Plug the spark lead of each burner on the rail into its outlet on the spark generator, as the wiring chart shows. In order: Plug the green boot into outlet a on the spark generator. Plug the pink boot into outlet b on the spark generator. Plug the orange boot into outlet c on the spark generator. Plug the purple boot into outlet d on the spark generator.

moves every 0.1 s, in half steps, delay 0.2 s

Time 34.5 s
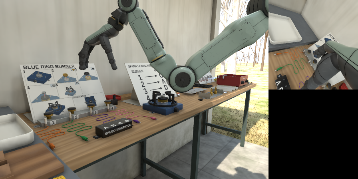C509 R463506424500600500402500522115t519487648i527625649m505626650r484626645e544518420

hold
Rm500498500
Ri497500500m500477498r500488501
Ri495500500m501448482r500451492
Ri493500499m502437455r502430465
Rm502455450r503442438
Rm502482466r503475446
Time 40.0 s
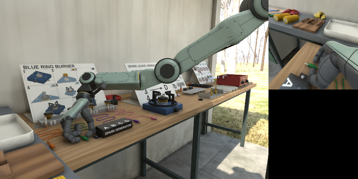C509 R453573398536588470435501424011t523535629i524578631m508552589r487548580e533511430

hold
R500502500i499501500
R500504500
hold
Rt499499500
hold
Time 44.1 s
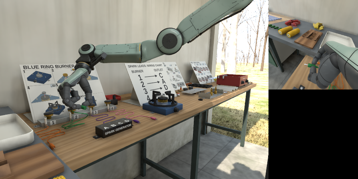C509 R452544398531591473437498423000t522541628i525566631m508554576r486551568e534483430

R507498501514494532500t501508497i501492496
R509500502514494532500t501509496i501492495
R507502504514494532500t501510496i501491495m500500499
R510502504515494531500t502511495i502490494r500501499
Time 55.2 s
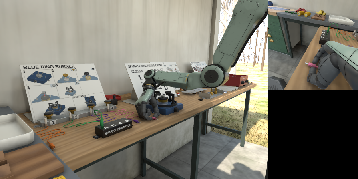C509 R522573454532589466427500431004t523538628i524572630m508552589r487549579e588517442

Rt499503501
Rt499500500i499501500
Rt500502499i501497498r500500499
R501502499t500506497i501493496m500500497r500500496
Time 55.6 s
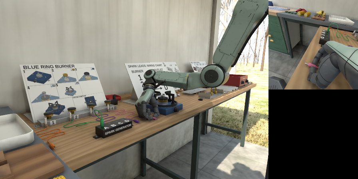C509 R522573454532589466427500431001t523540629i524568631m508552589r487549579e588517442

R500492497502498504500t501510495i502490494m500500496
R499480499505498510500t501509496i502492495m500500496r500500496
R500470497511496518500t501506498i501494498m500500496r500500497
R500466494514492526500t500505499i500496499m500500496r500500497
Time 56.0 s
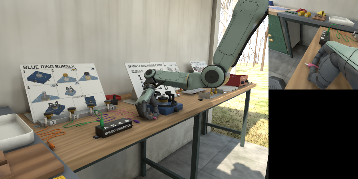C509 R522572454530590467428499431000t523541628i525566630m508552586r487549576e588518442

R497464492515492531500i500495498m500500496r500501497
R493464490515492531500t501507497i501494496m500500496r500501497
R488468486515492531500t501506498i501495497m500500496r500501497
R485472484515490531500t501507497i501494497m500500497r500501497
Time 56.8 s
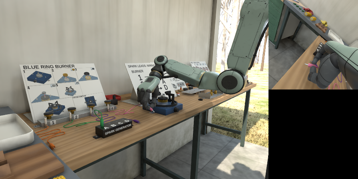C509 R515558450490599492440488421000t522541628i525566631m508553576r486551568e601522431

R460482461515492531500t501508497i501492496
R457484458517492532500t502509496i502491495
R454486455515492533500t502510495
R451490452515492533500t502512494i502490494
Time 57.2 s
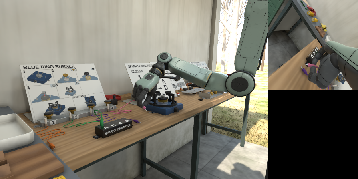C509 R506553442468595504448486416000t522541628i525566631m508554576r486552567e606523425

R447492451515492533500
R446496450515492533500i502489494
R446500450515492533500t501512495
R447502451517492532500
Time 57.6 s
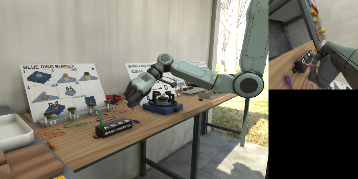C509 R493551432446583513457486411000t523541628i525566631m508554576r486552567e611524421

R452506455517490532500
R455508461515490533500
R459512468515492533500
R465516473515492531500
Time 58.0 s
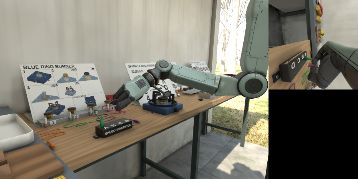C509 R481550422427566519466489407000t522541628i525566631m508554576r486552567e612524420

R475520483514492526500
R484520494509494522500
R493514499505496513500
Rt502511495i502490495
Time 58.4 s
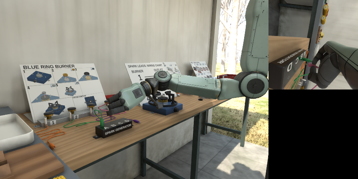C509 R473553418414546521473494404000t522541628i525566631m508554576r486552567e613524420

Rt501507497i501493497m500501499
Rt501506498i501495498
R500502500
R500506500499500499500i501494497
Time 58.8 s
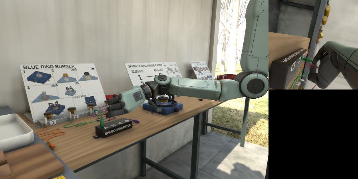C509 R473554418412543521474494404000t523541629i525566631m508554575r486552567e613524420

R500510500t501506497m500500501
R500510500
R500508500
R500508500
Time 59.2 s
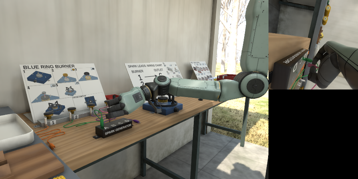C509 R473555418412544521474493404000t523541629i525566631m508554575r486552567e613524420

R500508500
R500506500
hold
hold
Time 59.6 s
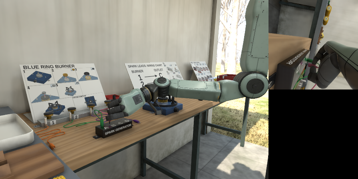C509 R472557418412543521474493404000t523541629i525566631m508555576r486552567e612524420

R500506500499502499500
R499510501
R500512500499500499500t501507497i501493496
R500514500t502508497i502492496
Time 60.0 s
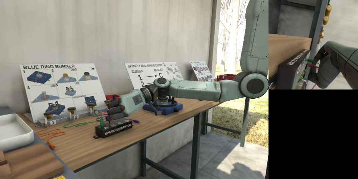C509 R472557418413544521473493404000t522541629i525567631m508555576r486552567e612524420

R499514501t502509496i502491495
R500516503t503511495i502490494
R501518501t503512495i502489494
R500520500t503513494i502487493
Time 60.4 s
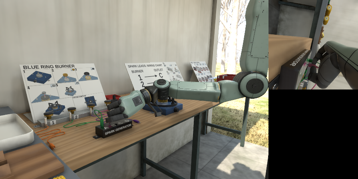C509 R472559418413544521473492404000t522542628i525566631m508555576r486552567e612524420

R500522500
R500522500
hold
R501516501
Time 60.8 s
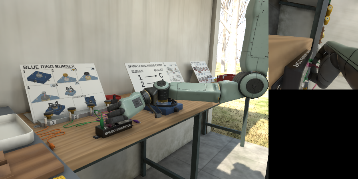C509 R472560418413544521473492404000t521542628i525567631m508555576r486552567e612524420

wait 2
R501508501
R500500500
R500498500
R500496500
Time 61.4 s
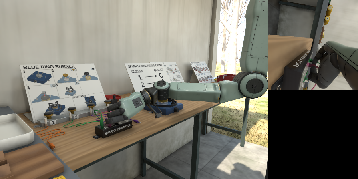C509 R472560418413544521473492404000t521542628i525567631m508555576r486552567e612524420

hold
Rt503511495i502489494
Rt502510496i502490495
Rt502511495i502489494
Rt501507497i501493497
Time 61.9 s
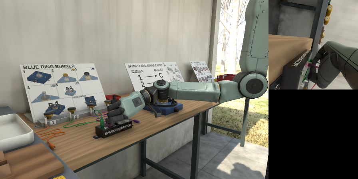C509 R472560418413545521473493404000t523542629i525566631m508555576r486552567e612524420

R500500500t500502499i500498499
R500502500t500499500i500501500
hold
R500504500t500499500
R500500500500500497500i500501500
R503494500498500493500t501497500i500503500
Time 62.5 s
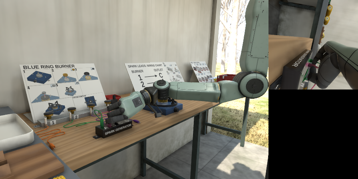C509 R472560418413544521473493404002t522540629i524568632m508555576r486552567e612524420

R507484498495500487500t501492501i499509499m500499504r500499503
R508474497495500482500t500491501i499511499m500498508r500499506
R505458491492504476500t499490501i498511499m500498509r500499506
R501446487486508474500t499491500i499510500m500499508r500499507
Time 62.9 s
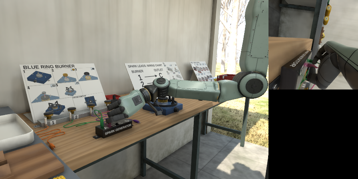C509 R473559417415549520473492404007t523537629i524572631m508554577r487551568e612524420

R491440483485512472500t498490502i498510500m500500505r500499506
R482440478485512469500t497490508i498510505m500500503r500498505
R473440473485512467500t496490513i498508509
R465442470485514467500t499491514i498510515m500500501
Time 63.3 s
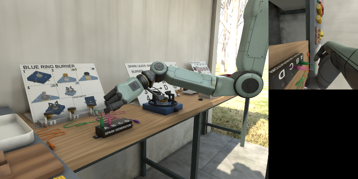C509 R474548415427566519466489406026t522524630i522586631m508552588r487550577e606523421

R459446468482514467500t501493510i499505512
R455450466482512467500t502497505
R449454467483512468500t500499501i500501502
R445458465483512468500i500502501
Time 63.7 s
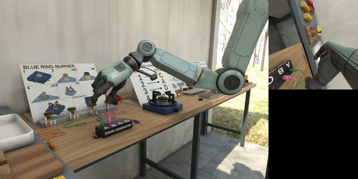C509 R467537408448584516454488412045t520511647i519599646m508552589r487548579e588520422

R443464464482512470500t499500500
R443468467482512470500
R444472470483512468500
R445474471485512469500
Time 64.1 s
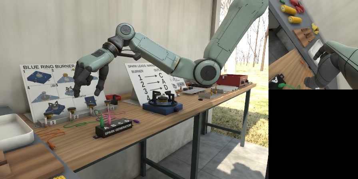C509 R456528400471595507443489419046t520511648i519601649m508552589r487548579e565510421

R447480475483512471500
R450486481483514471500
R456492486483514471500
R464496492485512475500
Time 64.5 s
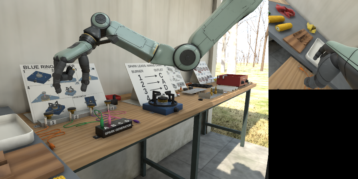C509 R445523394495600496434494425047t519511648i519601649m508552589r487548579e545496420

R470500497486510476500
R476506502486510476500
R482508505488510478500
R489506503491506486500
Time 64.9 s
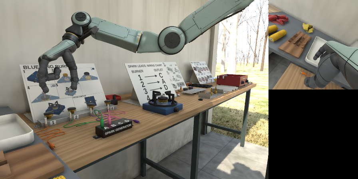C509 R438522391516597484427501432047t519511648i519601649m508552589r487548579e532481422

hold
hold
hold
hold
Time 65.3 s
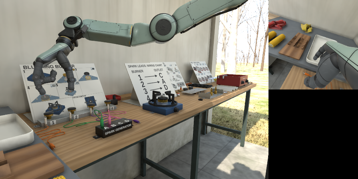C509 R435523391527594477424505435047t519511648i519601649m508552589r487548579e526471424

R500506500
R500516500e501520499
R500528500e500536500
R500540500e500544500
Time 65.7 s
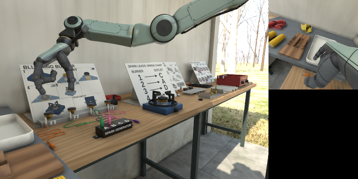C509 R435523391526594477424505435047t519511648i519601649m508552589r487548579e526472424

R500550500e500544500
R500556500e500544500
R500548500e500544500
R500542500e500544500
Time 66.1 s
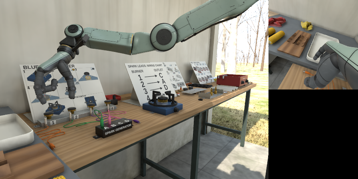C509 R436532391526594477424505435047t519511648i519601649m508552589r487548579e527481424

R500540500e500544500
R500542500e500544500
R499544501e500544500
R500544500e500544500
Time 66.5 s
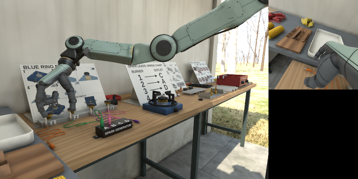C509 R436543391526594477424505435047t519511648i519601649m508552589r487548579e527491424

R500542500e501544499
R500540500e501544499
R500534500e500544500
R500524500e500536500
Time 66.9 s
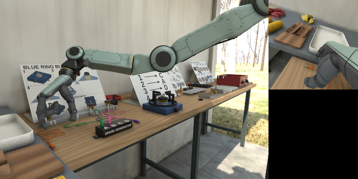C509 R435552391526594477424505435047t519511648i519601649m508552589r487548579e527500424

hold
hold
hold
hold
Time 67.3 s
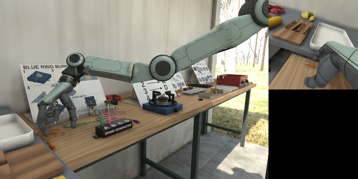C509 R435558391526594477424505435047t519511648i519601649m508552589r487548579e526508424

hold
R498526496497498503500
R495546493495494506500
R497544494495496506500
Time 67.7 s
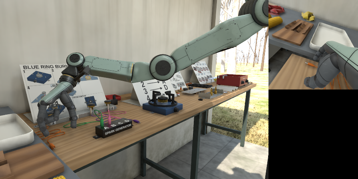C509 R435558391525594477424504435047t519511648i519601649m508552589r487548579e526507424

R499530499
R500524500
R500514500
R501506501i500501500
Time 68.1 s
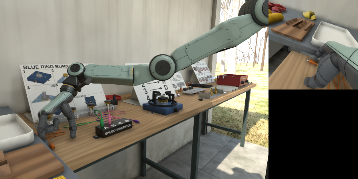C509 R435567390523594474426500433046t519511648i520600649m508552589r487548579e526507424

R506504505500498500500
R509504508t499500499
R512502511
R515502511t498499499
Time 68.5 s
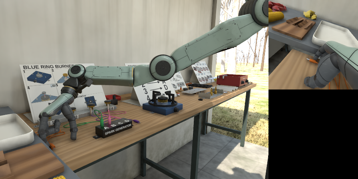C509 R435568391523594475426500433046t520512648i520601649m508552589r487548579e527508424

R518504513t500499500i500498500
R518504516t501500500
R519506515t501500501i500495501
hold
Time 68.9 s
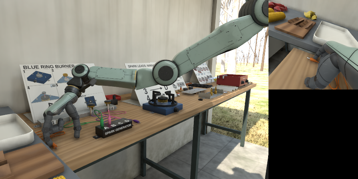C509 R438567393522594474426499433049t519511647i519605648m508552589r487548579e530513425

R501510501i500493500
R499512499i500491500
R501512499503500497500
Ri499492501
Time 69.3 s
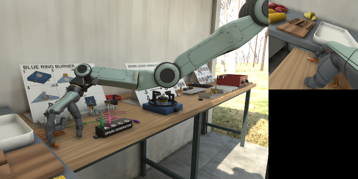C509 R439567394522594474426498433048t519511648i520604649m508552589r487548579e531515426

hold
hold
R495494493505502494500i500493500
R489482485508506491500
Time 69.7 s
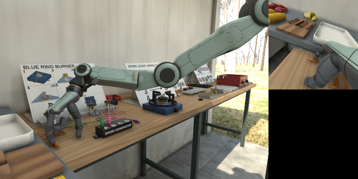C509 R439567394521594474426498433046t519511648i519601649m508552589r487548579e531515426

R491492486508506491500
R495508493i500504500
R499516499i500506500
R501516501i500505500
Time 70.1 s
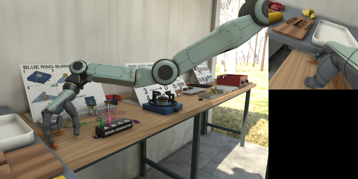C509 R437565392525594477424504435044t519511648i519595649m508552589r487548579e529512424

R504514504501500499500
R507512507i500501500
R510512509
R515512511
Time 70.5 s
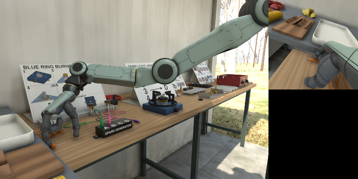C509 R437566392525594476424504435048t519511648i520603649m508552589r487548579e529511424

R518512513i499496500
R518512513
R509514505i499493500
R501514499i499490501
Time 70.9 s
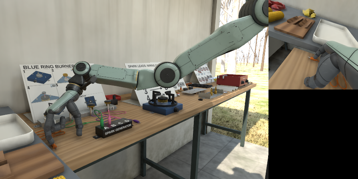C509 R440566394524594476424503435050t519511648i520607648m508552589r487548579e531515425

Ri499488501
Ri499488501
Ri499488500
hold
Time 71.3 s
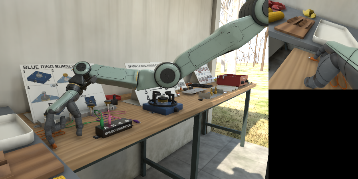C509 R439566393524594476424503435049t519511648i519605649m508552589r487548579e531515425

R504516504i500488500
R501510501i500487500
R493496493
R485488486
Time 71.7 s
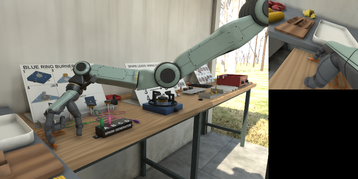C509 R439566393524594476424502435048t519511648i519603649m508552589r487548579e531515425

R487498488503502497500
R493510493i500504500
R500516497i500508500
R501512501i500509500
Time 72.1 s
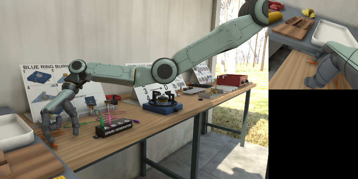C509 R437565391526594477424505436042t519511648i519592649m508552589r487548579e528511424

R504510504i500506500
R507508507i500503500
R512506511
R516506515i500499500
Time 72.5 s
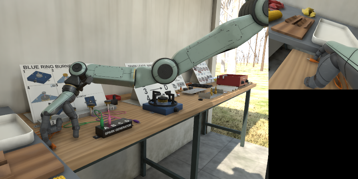C509 R437567391525594477423505436048t519511648i519603649m508552589r487548579e529511424

R521506519i500496501
R520508516i500494501
R510510507i500493501
R501512499i500492500
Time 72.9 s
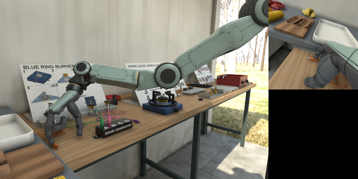C509 R440566394524594476423503436049t519511648i520607649m508552589r487548579e532515425

Ri500491500
hold
R504512501i499492500
Ri499492500
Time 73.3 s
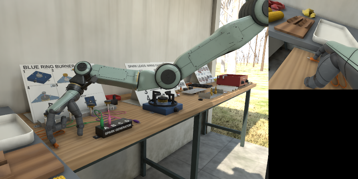C509 R440566394524594476423503436048t519511648i520604649m508552589r487548579e532516425

Ri499491500
R504510501
R496500496503498494500i500491501
R485488489501494496500i500491501
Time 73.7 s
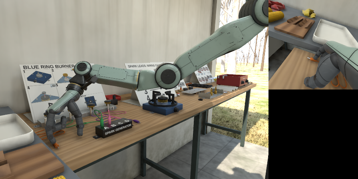C509 R440566394524594476423503436047t519511648i519603649m508552589r487548579e532516425

R487494488
R493508493503498500500i500501500
R499516499i500506500
R500514500i500507499
